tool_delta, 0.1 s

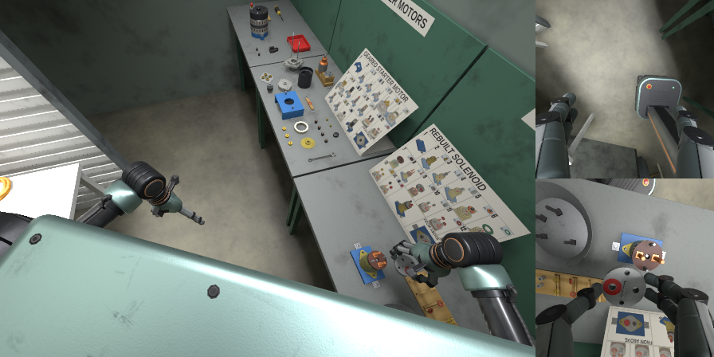R 412 697 108, -1 100 3, -49 -3 87, 55, tips 0 -38 145, 12 34 147, -12 34 147. L -288 680 256, 0 100 0, 97 0 -25, 126, tips 0 75 145, 12 -74 147, -12 -74 147. Base. Camera 1660, 0 86 50, 100 0 0

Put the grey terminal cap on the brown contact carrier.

R521536498500501503485t500505499i500497500m500497500 L500499500500500500500 B500500500
